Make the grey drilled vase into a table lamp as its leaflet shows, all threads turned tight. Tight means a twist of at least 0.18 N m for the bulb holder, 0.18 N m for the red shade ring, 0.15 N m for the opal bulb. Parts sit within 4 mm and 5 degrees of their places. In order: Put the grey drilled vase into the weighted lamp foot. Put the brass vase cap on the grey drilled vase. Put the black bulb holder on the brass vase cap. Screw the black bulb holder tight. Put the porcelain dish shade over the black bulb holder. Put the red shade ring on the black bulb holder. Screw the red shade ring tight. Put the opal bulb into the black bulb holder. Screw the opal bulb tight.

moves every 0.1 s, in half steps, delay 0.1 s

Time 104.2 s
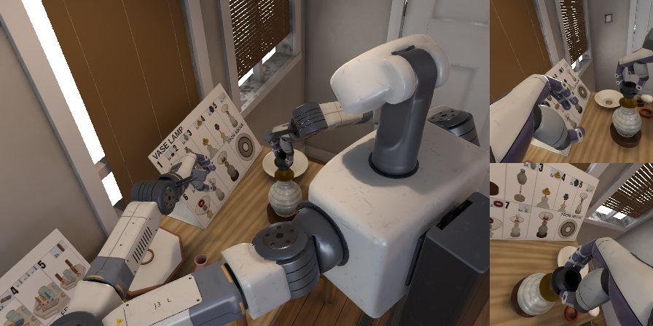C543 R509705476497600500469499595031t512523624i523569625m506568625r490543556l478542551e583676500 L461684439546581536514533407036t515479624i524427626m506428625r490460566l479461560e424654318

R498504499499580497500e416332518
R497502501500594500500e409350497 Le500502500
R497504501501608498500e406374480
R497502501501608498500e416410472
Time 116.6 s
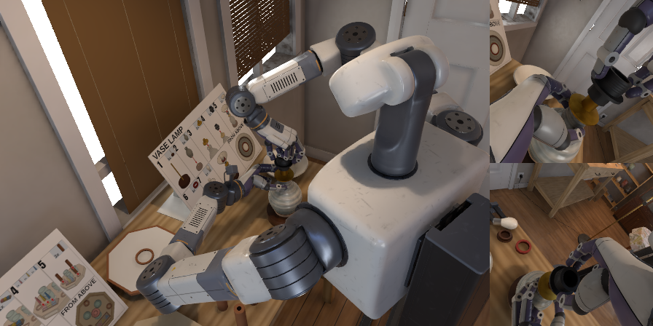C543 R509704476500600500598500480046t515517624i524577625m506578625r490540566l479539560e558635497 L508728476595531497496500400036t515480624i524431625m507427626r490458556l478458551e438701376

hold
R500500500502506501500t500502501i500499501m500497500
R500500500502512501500t500512501i500489501m500488500
R500500500500518500500t500512500i500488500m500488500
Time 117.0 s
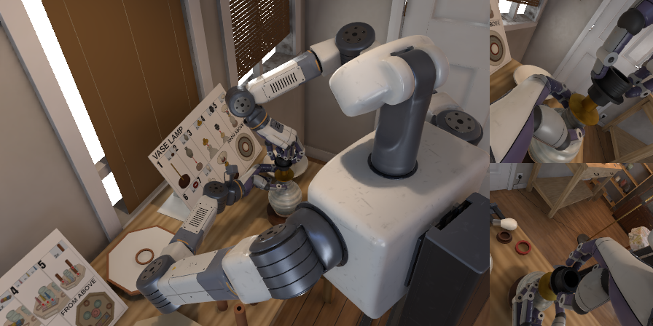C543 R509704476500600500597500477039t515520625i524575626m506574626r490540566l479539560e558635497 L507728476595531497496500400036t515479624i524431625m507427626r490458556l478458551e438701376

R500500500500526500500t500504499i500498499m500498499
R501502498500560500500t501510497i499499499m500498498r500500498l500501499e522504510
R501502498500596500500t503519495i499495498m499494497r500500497l501500497
R503502499500622500500t504524493i499491497m499491496l501501497e568508525
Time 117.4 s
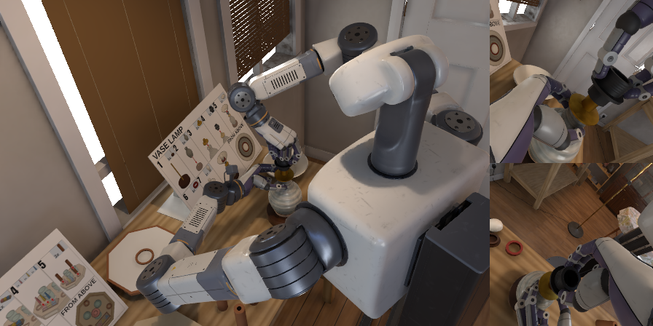C543 R509705476500600500578500437032t514523624i523570625m506570625r490540564l479539558e562636498 L507728476595531497496500400036t515479624i524431625m507427626r490458556l478458551e439701376

R504500500499628502500t503522494r500500497e585504527
R503500499499628502500t503524493i499489498m500489497r500500497l501500498
R503500499499628502500l500500498e608496520
R501500498499630502500r500500497l500500498
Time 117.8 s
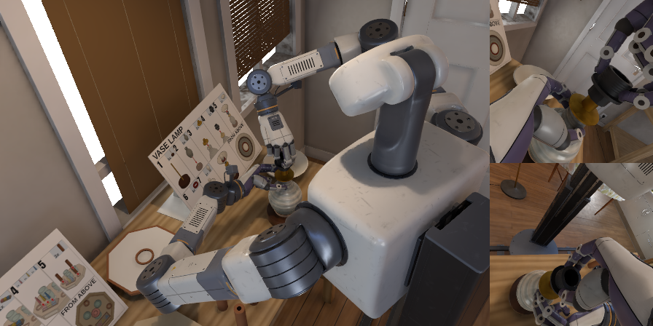C543 R509705476500600501506501400031t514523624i524570625m506569625r490540561l479540555e579637503 L508728476595531497496500400036t515480624i524431625m507427626r490458556l478458551e438701376

R501500498499630502500l500500498e611476504
R501502498499630502500r500501497l500501498
R501502498499626502500e593450486
R501500498499612502500
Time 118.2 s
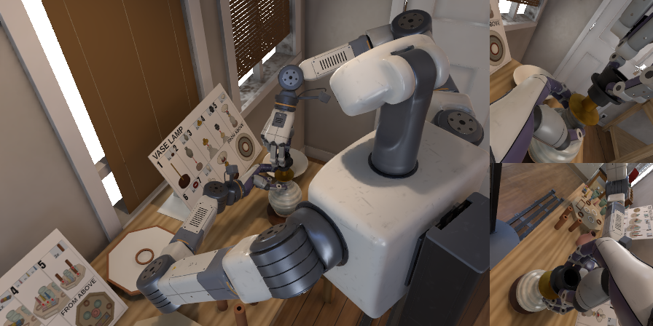C543 R509705476500600501431501428031t514523624i524570625m506569625r490541558l479541553e598631503 L508728476595532497496500400036t515480624i524431625m507427626r490458556l478458551e438701376

R499502497499596502500r499501498l500501498
R497502496499584502500e496398465
R497502496499568502500
R499500497502550501500e459398456
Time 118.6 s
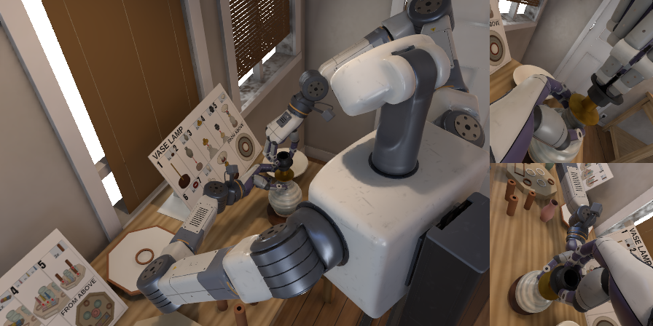C543 R509705476499600500404500471031t514523624i524569625m506569625r490542556l478542551e600615497 L508728476595532497496500400036t515480624i524431625m507427625r490458556l478458551e438701376

R499502497500538500500e467432467
R501502498500534500500e480464482
R501502498500532500500
R499502497500532500500t505525493r500501500
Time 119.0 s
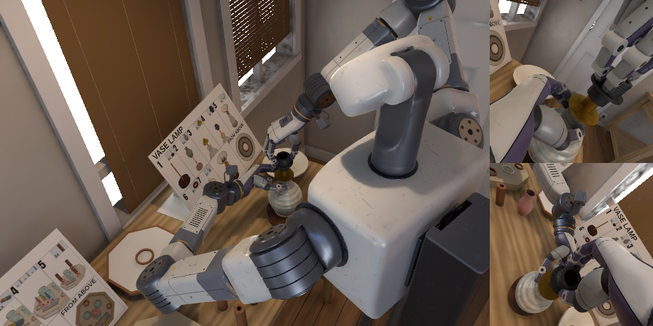C543 R509705476500600500401500490031t513523624i524569625m506569625r490542556l478542551e596606493 L508728476595531497496500400036t515480624i524431625m507427625r490458556l478458551e438701376

R499502497500534500500e528552524
R499502497500546500500e532582535
R498502499501572498500e520606542
R498502499500596500500e487598538
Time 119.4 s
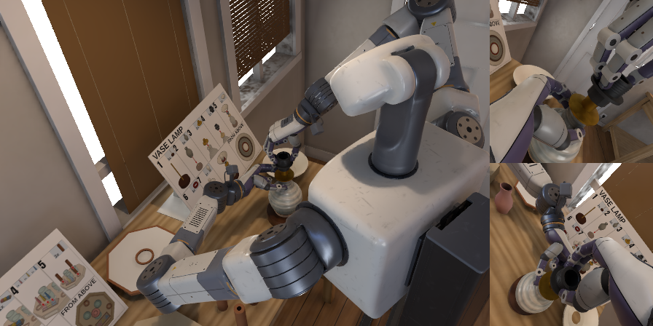C543 R509705476501600500404501528031t514523624i524569625m506569625r490542556l478542551e601619499 L508728476595532497496500400036t515480624i524431625m507427625r490458556l478458551e438701376

R497502501502614501500 Lt503478495i499510498m498512497
R497502501502622501500 Lt503481496i500508498m498510497r500499500
R497502501502628501500e367502497 Lt503478495i499510498m499512497
R497502501502630501500 Lt504475493i499511497m499513496
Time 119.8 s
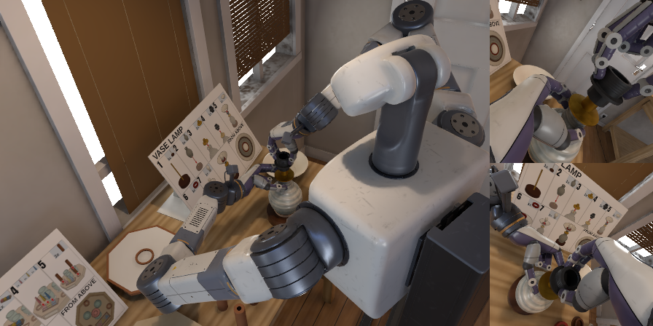C543 R509705476500600500452500587031t514523624i524569625m506569625r490542556l478542551e587627502 L508728476595532497496500400036t515480624i524431626m506427626r490457556l478458551e438701376

R497502501503630499500e362492475 Lt504474493
R496502503501628498500e380502472 Li499511497
R498502504501628498500e398494468
R499502502501622498500e417484465
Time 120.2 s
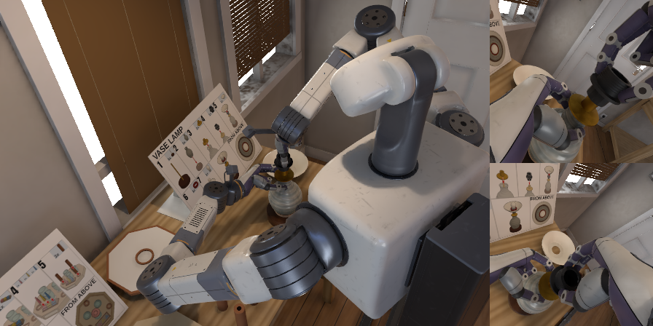C543 R509705476500600500522500598031t514523624i524569625m506569625r490542556l478542551e564626497 L507728476595531497496501400036t515480624i524431625m505427626r490457556l478458551e439701376

R499500502501584498500e446476470
R498500504501540498500
hold
hold
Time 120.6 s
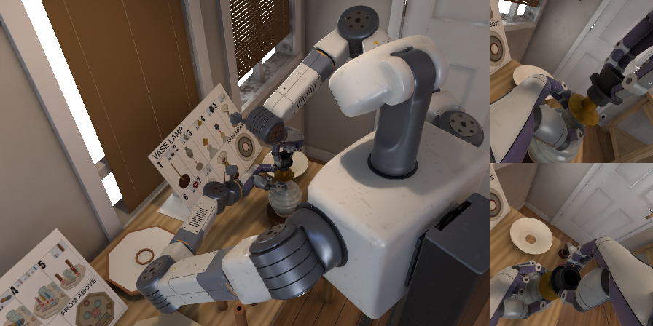C543 R509705476500600500556500583031t514523624i524569625m506569625r490542556l478542551e558623493 L508728476595531497496501400036t515480624i524431625m506427626r490457556l478458551e438701376

hold
R498502504500494500500t503513498i499495499m500495499
R498502504500488500500t500501500i500499500m500499500
R500500504500482500500t500498500i500502500m500502500
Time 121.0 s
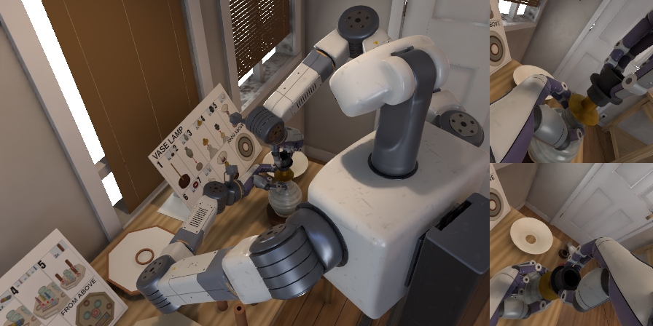C543 R509705476500600500553500585032t514522625i524570625m506569625r490542556l478542551e558623493 L507728476595531497496501400036t515480624i524431625m506427626r490457556l478458551e438701376

R499502502500474500500t500496500i500504500m500504500
R499502502502440501500t500494500i500508500m500508500r500499502l500499501
R500502500500404500500t501495500i500506500r500497503l501497503e553480514
R502498501500378500500t501498500r500498506l501498505
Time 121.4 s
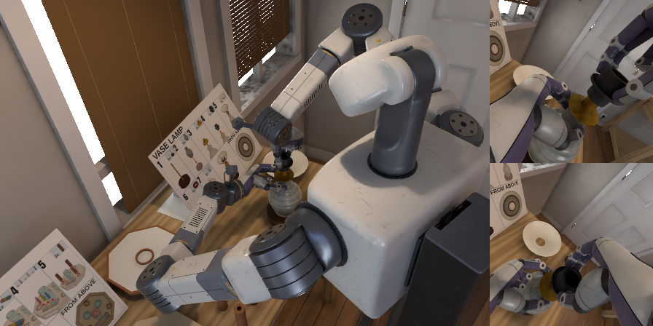C543 R508705476500600500521500598045t514516625i524577625m506576625r490541558l478540552e563622495 L507728476595531497496501400036t515480624i524431625m506427626r490457556l478458551e438701376

R501498498500372500500r500499504e601478521
R501498498500372500500r500500503l500500502
R498500499500372500500r500500502l500501503e630500519
R500498500499370502500r500500502e638506512
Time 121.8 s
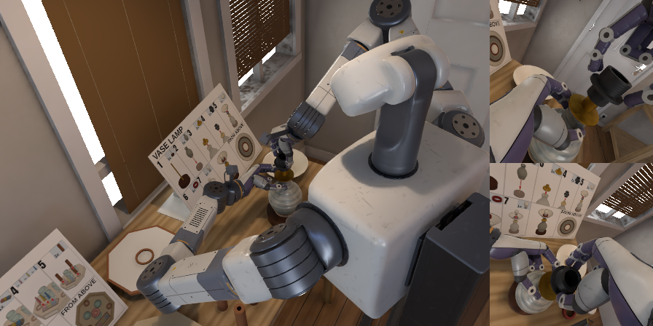C543 R508705476501600501434500575046t515516625i524577625m506578625r490540563l478539557e583619499 L507728476595531497496501400036t515480624i524431625m506427626r490457556l478458551e438701376

R500500500499372502500r500500502l500500502
R503498499499384502500r500500502l500500501e590488492
R501500498499398502500r500500502
R498498499497412501500l501500501e499430469
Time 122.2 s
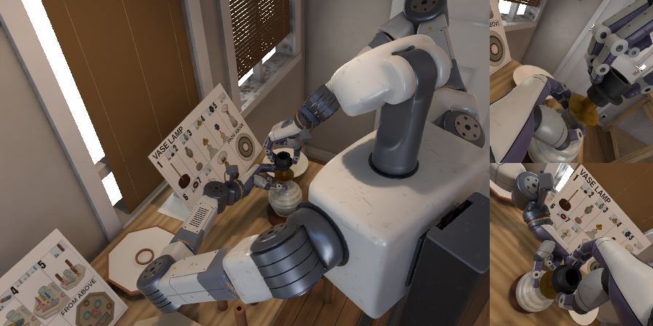C543 R509705475501600501401501512046t515516625i524577625m506578625r490540565l478540559e600617498 L508728476595532497497500400036t515480624i524431625m506427626r490457556l478458551e438701376

R497498501497432501500
R496496505499452502500
R496498505501462503500
R498500504501462503500 L502502501498500499500
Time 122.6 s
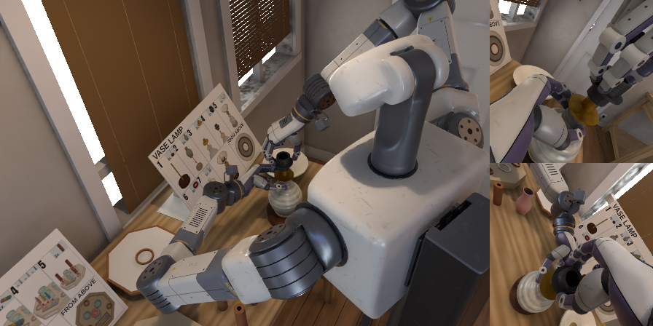C543 R508705475500600501402500480046t515516625i524577625m506578625r490540566l479539559e597608494 L508728476595531497496501400036t515480624i524431625m506427626r490457556l478458551e439701376

R501502503500462500500e544592538
R502500501500462500500
R500500500500454500500e526598530 Lt502474493m500513496
R500500500500432500500e511614529
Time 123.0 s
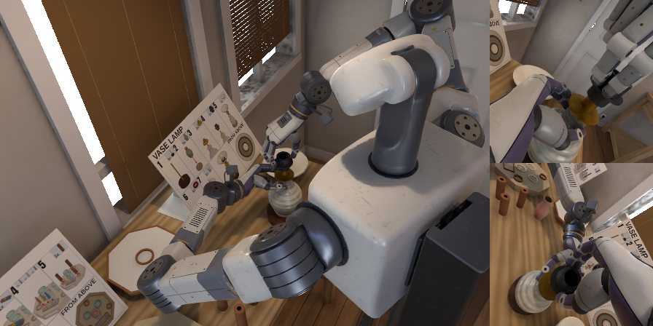C543 R508705476500600501409500458046t515516625i524577625m506578625r490540566l479539559e604624500 L508728476595531497496500400036t515480624i524431625m506427625r490457556l478458551e439701376

R502502501498410499500 L500500500
R501500503498390499500
R500500500500380500500
R499500497500374500500e395530506
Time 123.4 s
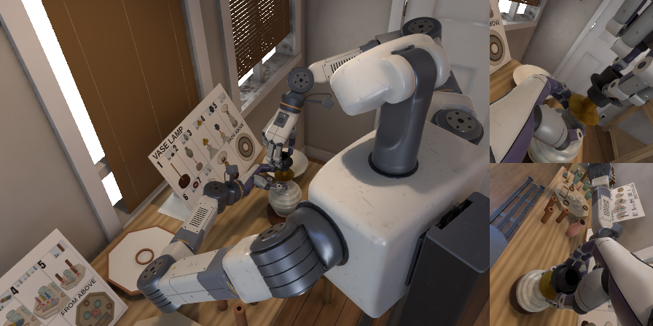C543 R509705476500600500463500407046t515516625i524577625m506578625r490540566l479539559e596641504 L508728476595531497496500400036t515480624i524431625m506428625r490457556l478458551e439701376

R499500497500372500500
R498500499501372498500e381504490
R500500500501370498500e382490482
R499500502503372499500
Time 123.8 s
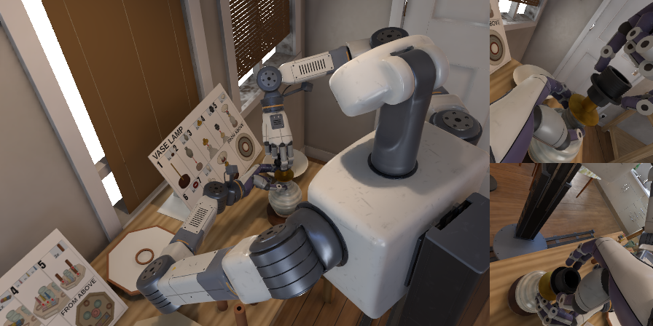C543 R509705475499600499533500406046t515516625i524577625m506578625r490540566l479539559e576643503 L508728476595531497496500400036t514480624i524431625m506428625r490457556l478458551e439701376

R501500503503370499500e406480474
R499500502504372500500e414474471
R501500503505374498500e429454469
R499500502504408497500
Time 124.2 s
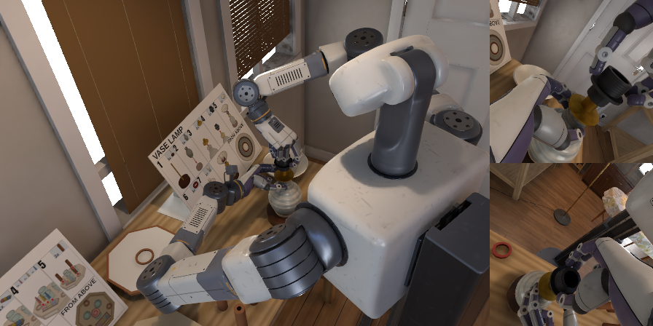C543 R509705475499600499592501460046t515516625i524577625m506578625r490540566l479539559e561639498 L508728476595531497496500400036t514480624i524431625m506428625r490457556l478458551e439701376

R501500503504452497500
hold
R501500503502498501500
hold
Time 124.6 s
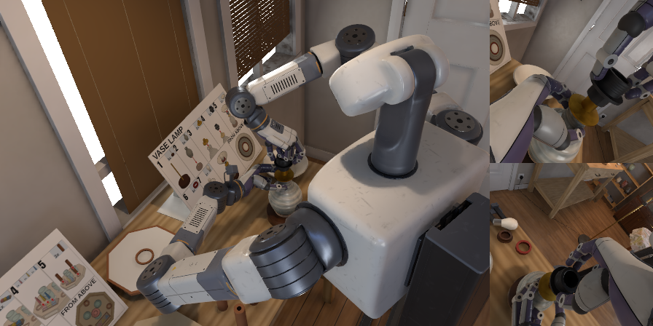C543 R509705476500600500598500480046t515516625i524577625m506578625r490540566l479539559e558637497 L508728476595531497496500400036t514480624i524431625m506428625r490457556l478458551e439701376

hold
R500500500500506500500t500510500i500491500m500491500
R500500500500512500500t500512500i500488500m500488500
R499500502500518500500t500508500i500492500m500492500
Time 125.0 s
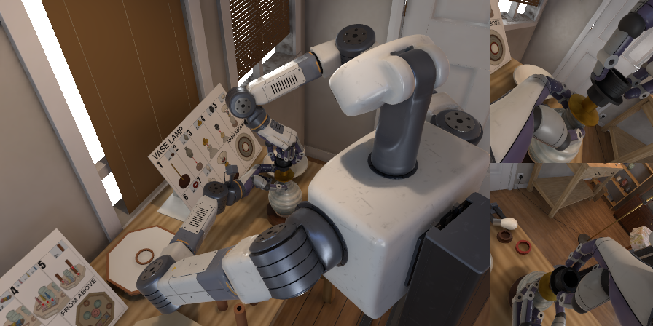C543 R509705476500600500597500476033t515521625i524569626m506570626r490540566l479539559e558637497 L508728476595531497496500400036t514480624i524431625m506427625r490457556l478458551e439701376

R502500501500526500500t501504498i500502499m500502499e507500503
R500502500500560500500t502514496i499498498m500498497r500500497l500500498
R500502500500596500500t503522494i498493498m500493497e547504518 Lt504474493
R502502501500620500500t503522494r500500497l501500497
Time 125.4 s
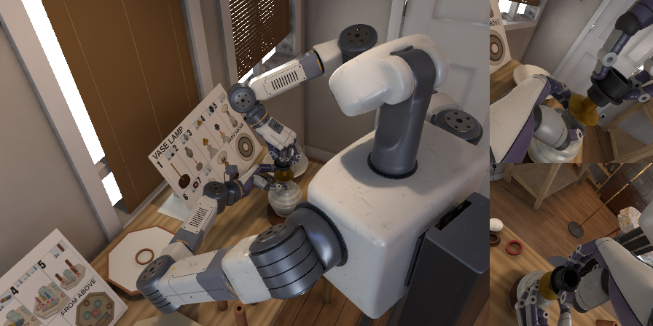C543 R509705476500600501578500438031t514524624i523570625m506570624r490540563l479540558e562638499 L507728476595531497496500400036t515480624i524431625m506427625r490457556l478458551e439701376

R503500499499628502500t503523494i499488498m500491498r500500497e587500526
R503500499499630502500m500490497l501500498
R501500498499630502500r500500497l500500498e608496520
R500502500499630502500t504524493l500500498
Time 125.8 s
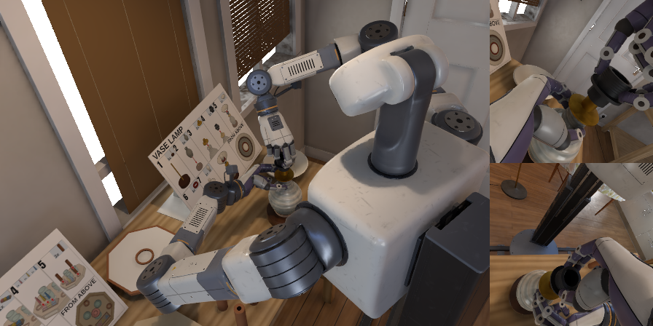C543 R509705476500600501517501401031t514523624i524569625m507569624r490540561l479540555e579638503 L508728476595531497496500400036t515480624i524431625m506428625r490457556l478458551e438701376

R500502500499630502500r500501497l500500498e615482505
R500502500499628502500
R500502500499628502500r500501498l500501498e596454488
R500502500499612502500
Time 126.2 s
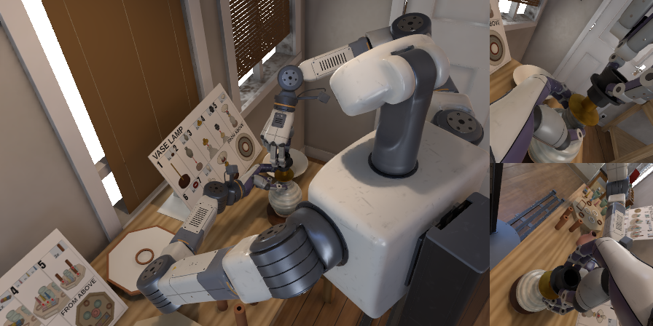C543 R509705476500600501431501427031t514524624i524569625m507569624r490541558l479540552e598634503 L508728476595531497496500400036t515480624i524431625m506428625r490457556l478458551e439701376

R500502500499596502500e537428478
R498502499499584502500t505523494r500501499l500501499
R498502499501566503500
R496502498501550503500e461398462
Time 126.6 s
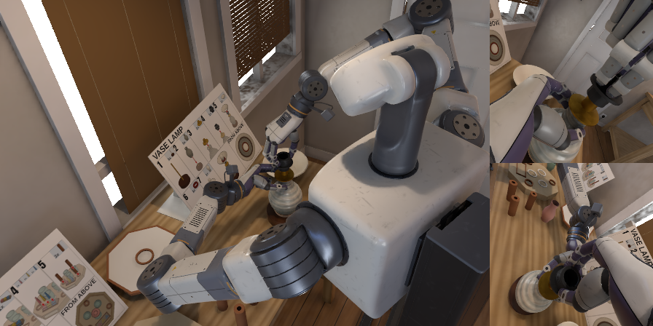C543 R509705476499600500405499470031t515523624i524569625m507569624r490542557l478541551e602619498 L508728476595531497496500400036t515480624i524431625m506428625r490457556l478458551e439701376

R498502499500538500500i498489497m499491497r499501499e451406459
R500502500501534498500e462434469
R501502498501532498500
R501502498500532500500
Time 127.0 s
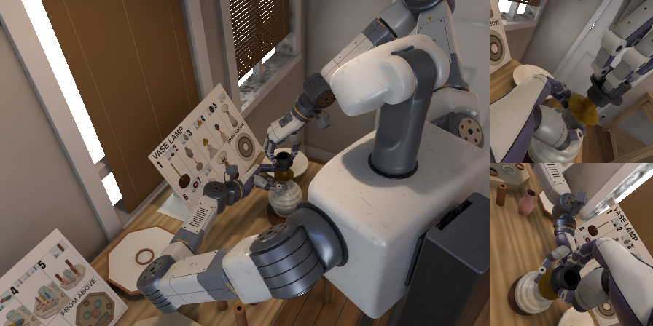C543 R509705476500600500401500489031t515523624i524569625m506568624r490542556l478542551e596606493 L508728476595531497496500400036t515480624i524431625m506427625r490457556l478458551e439701376

R500502500500532500500e526548524
R498502499500542500500e536578537
R498504499500564500500e527602541
R499502502500590500500e498596537
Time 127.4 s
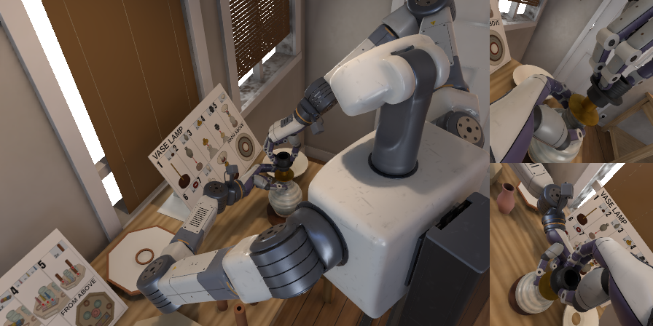C543 R509705476500600500401500517030t514523624i524569625m506569624r490542556l478542551e601617498 L508728476595531497496500400036t515480624i524431625m506428625r490457556l478458551e439701376

R499502502502610501500
R499502502502622501500e402522511
R497502501502628501500
R499502502501630498500e361500490
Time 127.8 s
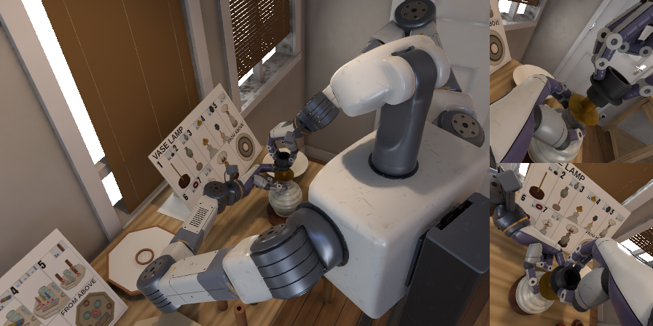C543 R509705476499600500448500585031t516523624i524569625m506568624r490542556l478542551e588625501 L508728476595531497496500400036t515480624i524431625m506427625r490457556l478458551e438701376

R499502502501630498500e364498480
R499502502501628498500e378500473
R499502502501628498500e393508469
R501502503502626496500t502524493r500501500e412496467
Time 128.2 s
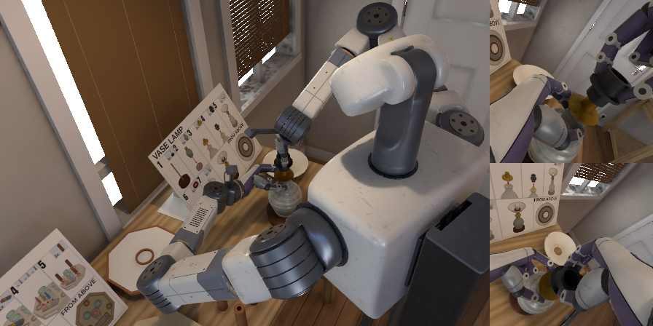C543 R509705476498600500518500598031t515523624i524569625m506568624r490542556l478542551e566625497 L508728476595531497496500400036t515480624i524431625m506427625r490457556l478458551e439701376

R501502503502592496500
R501500503501548498500
hold
hold
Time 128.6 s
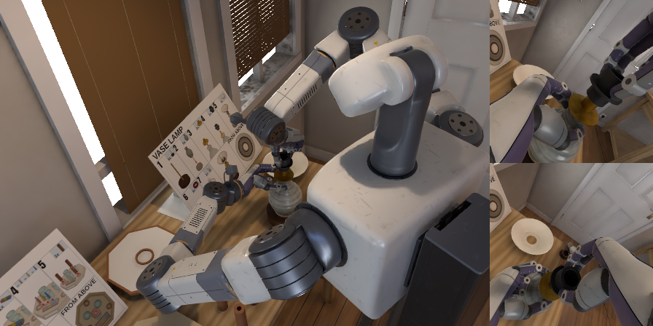C543 R509705476499600501555500583030t514523624i524569625m506569624r490543556l478542551e558625494 L508728476595531497496500400036t515480624i524431625m506427625r490457556l478458551e439701376

hold
hold
R499502502501494498500t502515497i499493499m500495499
R501502503501488498500t500502500i500499500m500499500
R502500501501482498500t500498500i500502500m500502500
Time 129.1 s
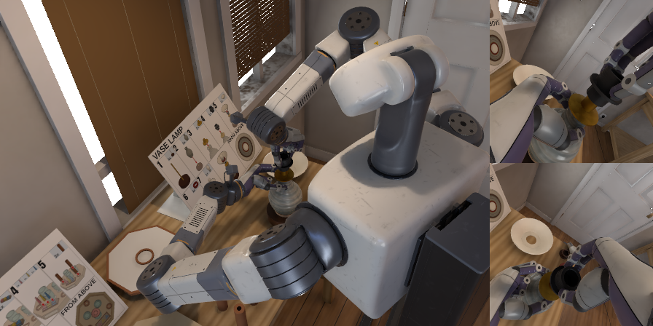C543 R509705476499600501553499585032t514522624i524569625m506569625r490543556l478542551e558624494 L508728476595531497496500400036t515480624i524431625m506427625r490457556l478458551e439701376

R502502501498474499500t500497500i500504500m500504500e511490501
R499502502498440499500t500494500i500507500m500507500r500499501l500499501
R499500502500404500500m500506500r500498504l500499504
R500498500501378498500m501504501r500499503l500499503e581478520
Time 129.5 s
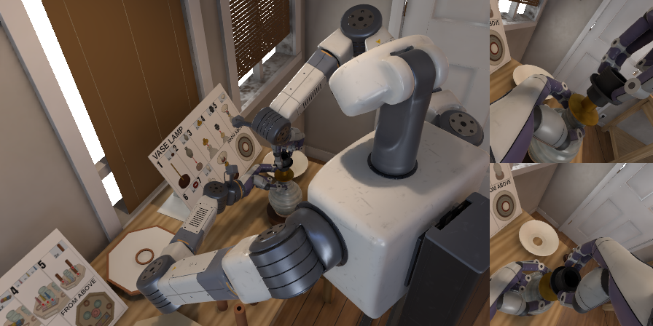C543 R509705476500600500530500595042t514517625i524575625m506574625r490542557l478541552e564622495 L508728476595531497496500400036t515480624i524431625m506427625r490457556l478458551e439701376

R501498498500372500500t501500500r500499507l501499505
R499500497500372500500r500499505l501499504e617486520
R499500497500372500500r500499505l501499504
R498498499502372501500r500500502e630504510
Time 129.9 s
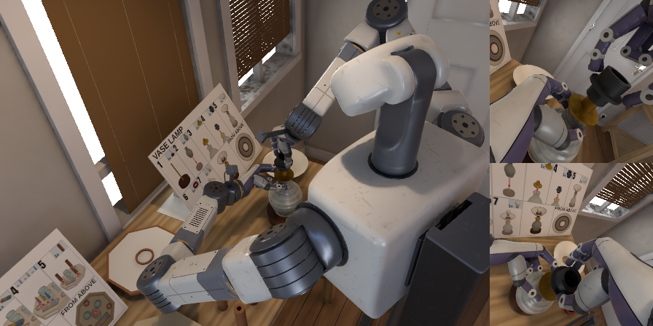C543 R509705476500600500451500587046t515516625i524577625m507577625r490540564l479539558e584620499 L508728476595531497496500400036t515480624i524431625m506427625r490457556l478458551e439701376

R500498500502374501500r500500502e618504503
R500498500499386502500r500500501
R501500498497398501500e546464482
R499500497497412501500e497428468
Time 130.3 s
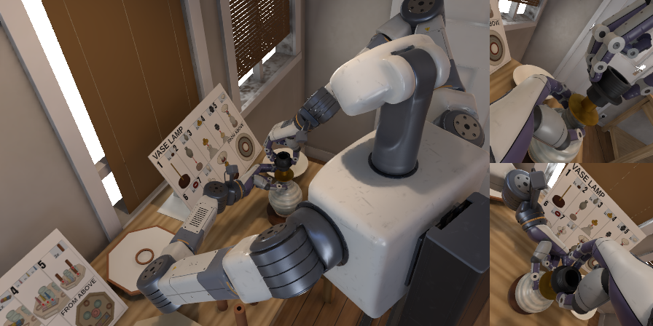C543 R509706475501600500402501520046t515516625i524577625m507577626r490540566l479539559e600618498 L508728476595531497496500400036t515480624i524431625m506427625r490457556l478458551e439701376

R497496501499432502500
R496496505501452503500
R496496505501462503500e506512505
R498500504500464500500
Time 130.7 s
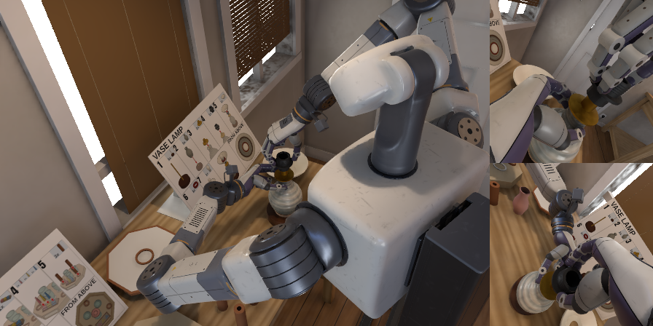C543 R508705476500600501401500485046t515516625i524577625m507577625r490540566l479539559e597608494 L508728476595531497496500400036t515480624i524431625m506427625r490457556l478458551e439701376

R502500501498462499500
R502500501500462500500e537592533
R501500498500454500500e528598531
R501502498500432500500e514618531
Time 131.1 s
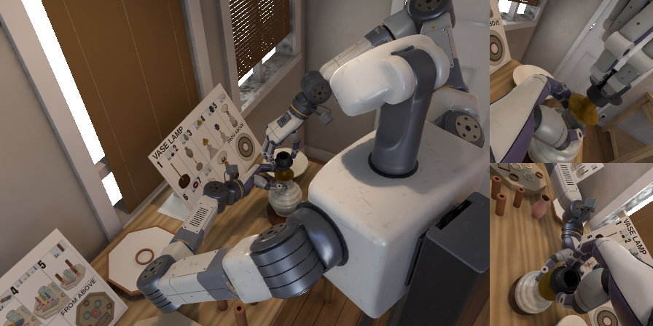C543 R508705476500600501409500459046t515516625i524577625m507577625r490540566l479539559e604625500 L508728476595531497496500400036t515480624i524431625m506427625r490457556l478458551e438701376

R503500499500408500500
R502502501500390500500
R500498500500380500500
R499500497500374500500e397534507
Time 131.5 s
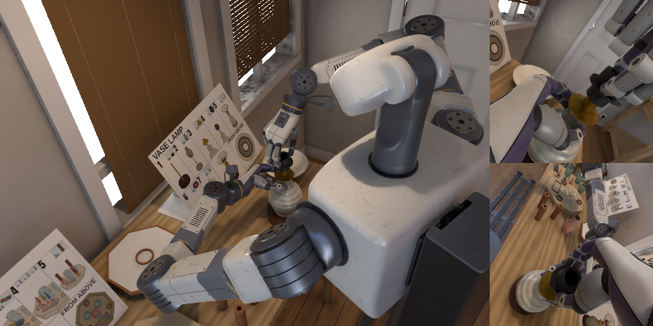C543 R509705476500600501453501412046t515516625i524577625m507577625r490540566l479539559e597641504 L508728476595531497496500400036t515480624i524431625m506427625r490457556l478458551e439701376

R498500499500372500500
R498500499501370498500e381502490
R500500500501372498500e384490483
R500500500503372499500e394476477
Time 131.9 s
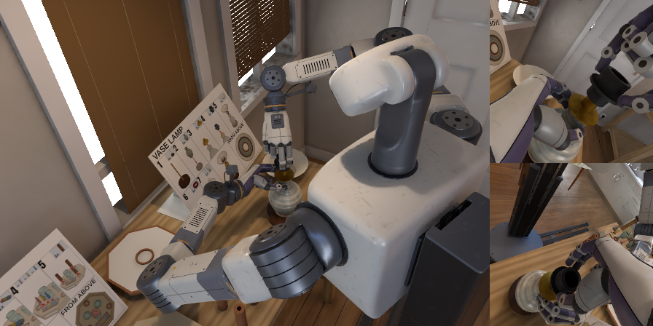C543 R509705476499600500524500403046t515516625i524577625m507577625r490540566l479539559e576643503 L508728476595531497496500400036t515480624i524431625m506427625r490457556l478458551e439701376

R500500500503372499500
R499500502505372498500e414476471
R499498502505374498500e429458469
R498498504504408500500
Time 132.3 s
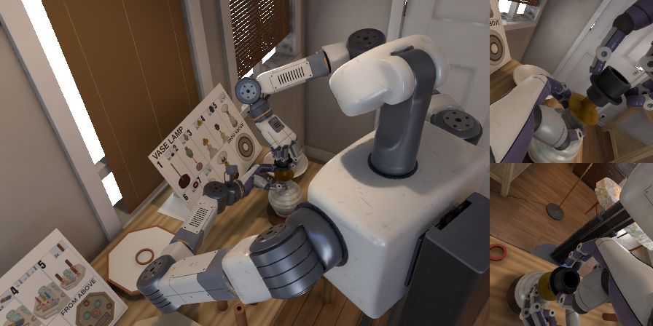C543 R509705475499600499592500460046t515516625i524577625m507577625r490540566l479539559e561639498 L508728476595531497496500400036t515480624i524431625m506427625r490457556l478458551e439701376

R501500503503452499500
R501500503
hold
hold
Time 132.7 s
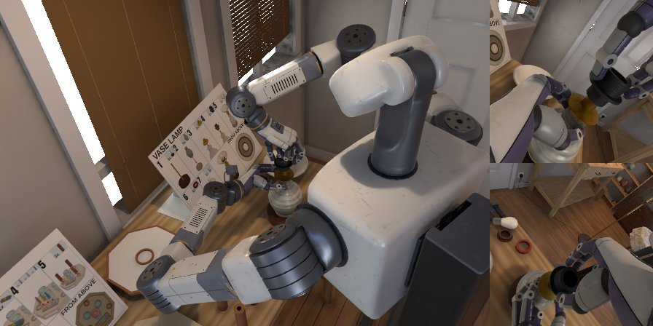C543 R509705476500600500598500480046t515516625i524577625m507577625r490540566l479539559e558637497 L508728476595531497496500400036t515480624i524431625m506427625r490457556l478458551e438701376

hold
R500500500500506500500t500510500i500491500m500490500
R500500500500512500500t500512500i500488500m500488500
R500500500500518500500t500503499i499499500m500498499 Lt505473492i498512497
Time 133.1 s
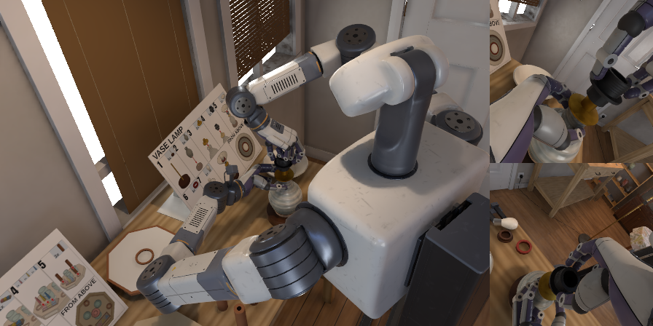C543 R509705476500600500597500477034t515521625i524570625m507570626r490540566l479539559e559637497 L508728476595531497496500400036t515480624i524431625m506427625r490457556l478458551e438701376

R500500500500526500500t501509497i499500499m500499498r500500498l500500499e505498503
R500502500500558500500t502519495i499495498m499495497r500500497l500500497
R500502500502596501500t503524494i499491498m499492497l501500497e547502518
R503502499500622500500m499492497r500500497
